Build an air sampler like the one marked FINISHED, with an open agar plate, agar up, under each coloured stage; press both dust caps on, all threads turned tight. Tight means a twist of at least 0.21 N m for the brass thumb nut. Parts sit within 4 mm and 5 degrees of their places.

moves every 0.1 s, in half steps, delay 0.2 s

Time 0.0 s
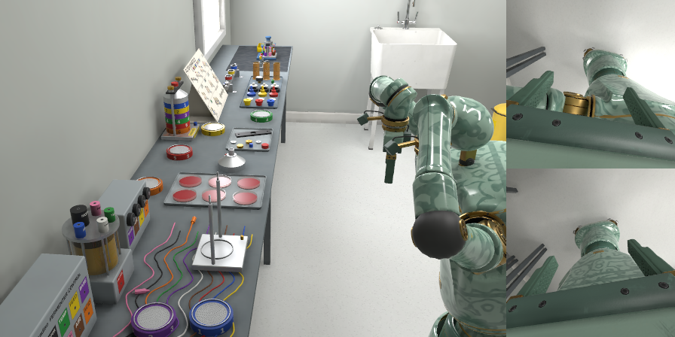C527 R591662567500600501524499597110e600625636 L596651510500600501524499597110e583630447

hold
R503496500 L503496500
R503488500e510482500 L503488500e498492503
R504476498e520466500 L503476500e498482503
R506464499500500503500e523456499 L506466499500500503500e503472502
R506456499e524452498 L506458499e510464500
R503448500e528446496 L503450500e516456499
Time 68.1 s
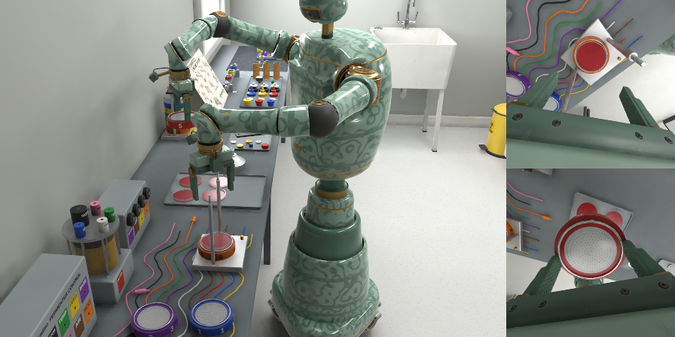C527 R439655660500600500457500590097e466591727 L468672566499600500587501550097e540614553

L484474580498452499500
L481492597500442500500
L479498606499436502500
L482498603499438502500
Re500500500 L483498594499444502500e458468546
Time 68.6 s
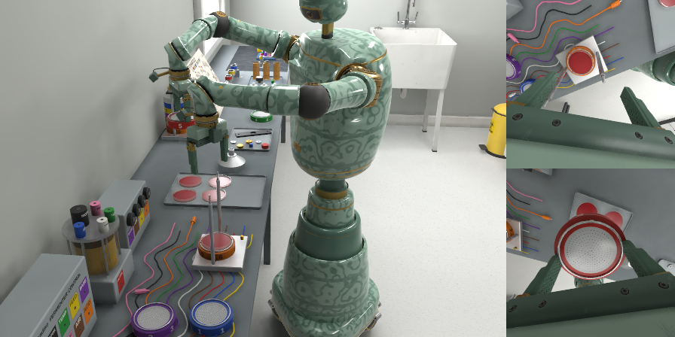C527 R439655660500600500457500590097e466591727 L465660583500600500565500576101e534605559

Re504490501 L487498575499454502500
L491498550500468500500
L496500529502484501500
L500500510502494501500
hold
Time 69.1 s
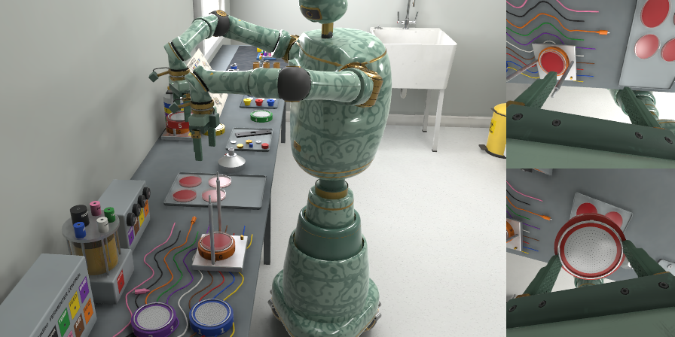C527 R438654660500600500456500590097e466589726 L460660605500600499525500597101e523598570

hold
hold
B501503505
B503513519
B505525537
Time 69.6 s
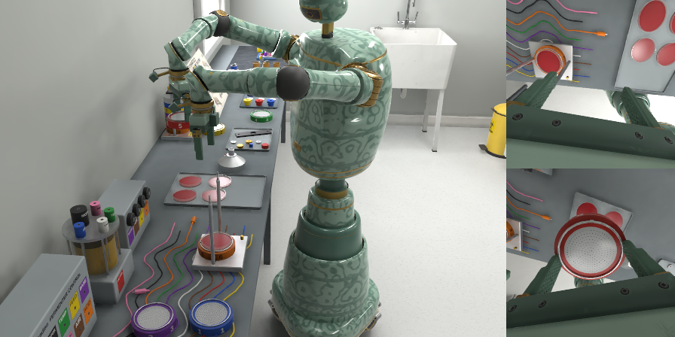C527 R439655660500600500457500590097e466589726 L460660606500600500522500598101e523598570

B507535552
B507539558
B507536553
R502496507499500502500 B505527540
B503514521
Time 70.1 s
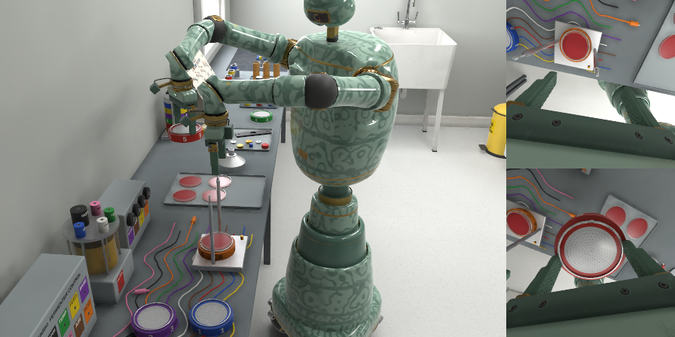C527 R445655627501600500444500583097e463589697 L474660577500600500508500600101e542598551

B503508512
R496498509 B507514522
B511526540
B515535553
B516538556
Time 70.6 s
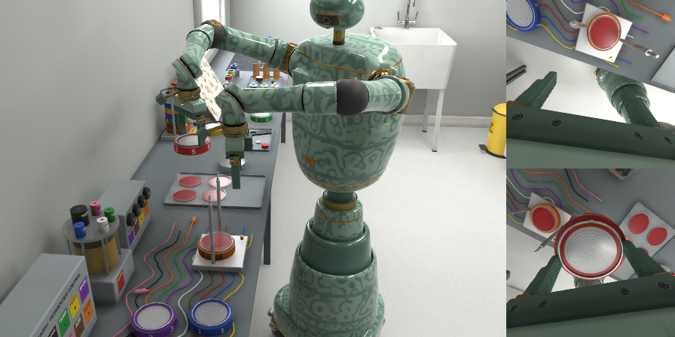C527 R452654607500600499436501577097e463589676 L486660560500600500498500600101e557598538

B514534550
B509523534
B504510516
hold
hold
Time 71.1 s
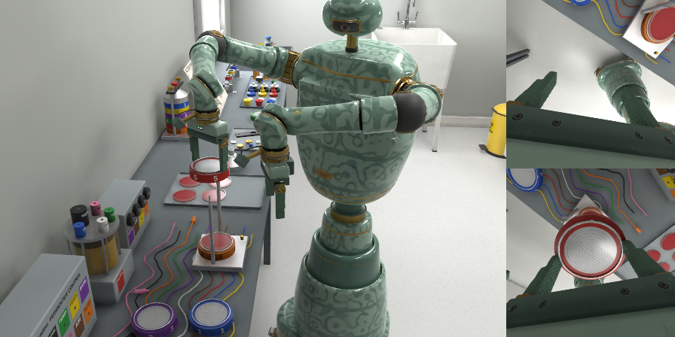C527 R469655565500600501423500564097e467589637 L511661524500600501480499598101e583598518

hold
hold
hold
hold
hold
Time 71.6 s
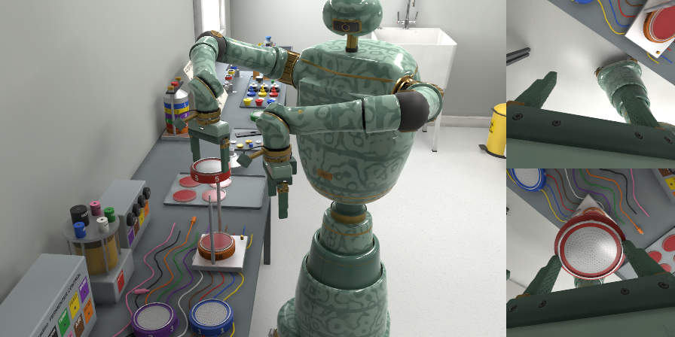C527 R469655565500600500423500564097e467589637 L511660525500600500480500598101e583598518

hold
hold
R504508505
R507520510
R508532513
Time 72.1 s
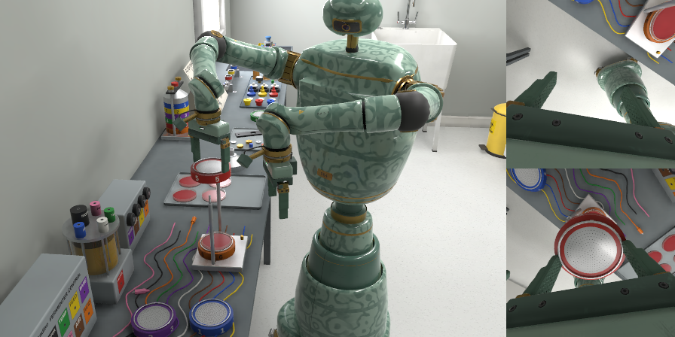C527 R469655565500600500423500564097e467589637 L511660525500600500480500598101e583598518

R507542510
R504562505
R502582501
R500594500
R500600500
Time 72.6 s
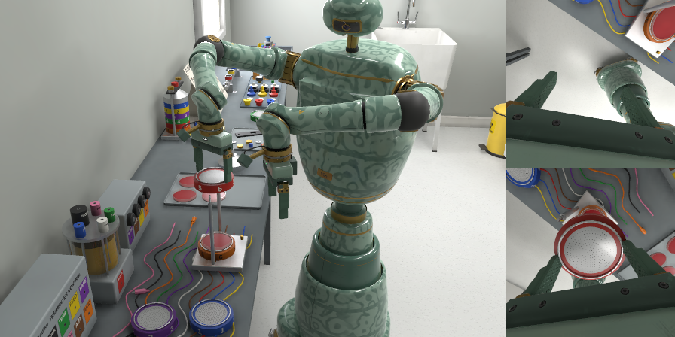C527 R471665567500600500423500564097e464594638 L511660525500600500480500598101e583598518

R500604503
R502604501
R500594500
R500582500e507546483
R500558500
